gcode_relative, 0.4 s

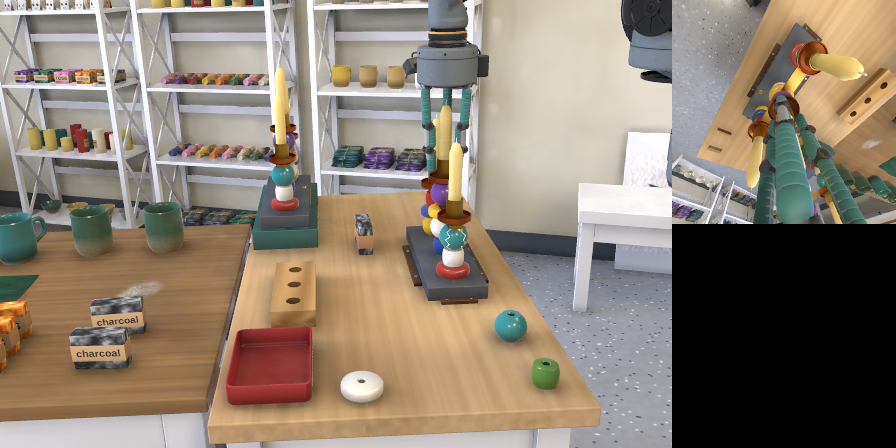R 594 6 197, 0 0 -100, -60 80 1, 36. Base. Camera -155 914 519, 71 -61 -35, -66 -75 -3

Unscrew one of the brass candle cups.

G91 G1 X-0.6 Y-0.4 Z0.1 A0.4 B0.0 C-10.7 S22.3
